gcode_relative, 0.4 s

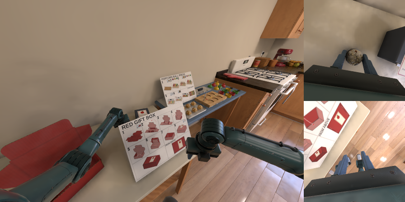R 396 -140 947, 17 -1 -99, -1 -100 1, 40. L 644 309 820, 39 6 -92, 55 -82 18, 48. Base. Camera 119 13 1394, 84 13 -52, 15 -99 0

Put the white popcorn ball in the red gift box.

T2 G91 G1 X-89.3 Y29.1 Z41.7 A5.4 B-0.5 C0.2 S44.9
